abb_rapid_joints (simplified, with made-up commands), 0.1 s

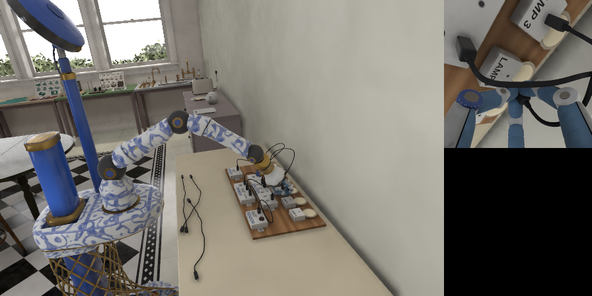R joints -1 56 -17 69 46 27 -47, 780 -77 81, 57 4 -82, 82 9 57, 5, tips 0 -9 145, 12 3 145, -11 3 145. Torso joints 567. Base. Camera 387 -1110 750, 11 92 -38, 98 -15 -9
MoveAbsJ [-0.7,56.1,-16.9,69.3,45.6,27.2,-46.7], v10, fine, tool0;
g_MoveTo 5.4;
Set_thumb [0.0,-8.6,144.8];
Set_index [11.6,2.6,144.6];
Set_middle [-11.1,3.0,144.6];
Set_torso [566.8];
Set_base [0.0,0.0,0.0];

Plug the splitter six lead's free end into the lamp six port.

MoveAbsJ [-0.7,56.1,-17.0,69.3,45.6,27.2,-46.7], v10, fine, tool0;
g_MoveTo 0.0;
Set_thumb [0.0,-6.6,143.9];
Set_index [-4.3,0.5,135.7];
Set_middle [4.7,-0.2,135.7];
Set_base [0.1,0.0,0.0];
